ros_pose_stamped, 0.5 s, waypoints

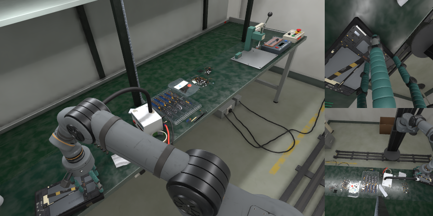R 652 188 39, 0 0 -100, -25 -97 0, 82. Base. Camera 74 211 820, 61 -46 -65, -66 -75 -9
pose: {position: {x: 0.6519, y: 0.1885, z: 0.0387}, orientation: {x: -0.992, y: 0.127, z: -0.002, w: 0.002}}
gripper: {position: 0.0822}
base: {forward: 0.0000, left: 0.0000, turn_left: 0.000}

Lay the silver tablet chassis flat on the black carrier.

pose: {position: {x: 0.6522, y: 0.1882, z: 0.0385}, orientation: {x: -0.992, y: 0.127, z: -0.003, w: -0.002}}
gripper: {position: 0.0964}
base: {forward: 0.0000, left: 0.0002, turn_left: 0.000}
